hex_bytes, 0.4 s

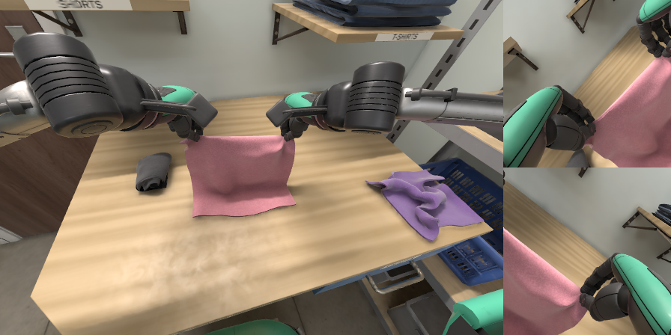R 90 262 347, -6 96 26, -23 -26 94, 0, tips 14 43 122, 17 58 126, 4 59 126, -13 51 121, -28 54 109. L -104 241 306, 5 96 26, -18 26 -95, 0, tips 18 -47 122, 20 -60 127, 3 -52 124, -12 -49 122, -28 -51 109. Base. Head -12 36. Camera 1234, 3 73 68, 100 -4 0

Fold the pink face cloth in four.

7EF8F39D675E7EE7E9FFF8008008008008008008008008008008008008008008007707129DA8A57E97F2FFF800800800800800800800800800800800800800800800800800800800800
